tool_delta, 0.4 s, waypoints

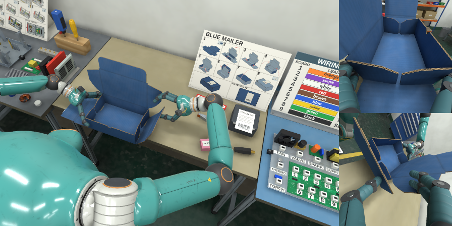R 4 791 609, -86 47 21, -32 -81 49, 60, tips 0 -39 146, 12 38 147, -12 37 146. L -282 899 667, 84 47 -28, -32 0 -95, 126, tips 0 95 131, 12 -83 140, -12 -79 143. Base. Camera 1734, 4 80 59, 100 -5 0

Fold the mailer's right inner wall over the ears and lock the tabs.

R508528520477500489499t500501500i500500500m500501500 L496501506498500500500t500479511i500514506m500516505 B500500500
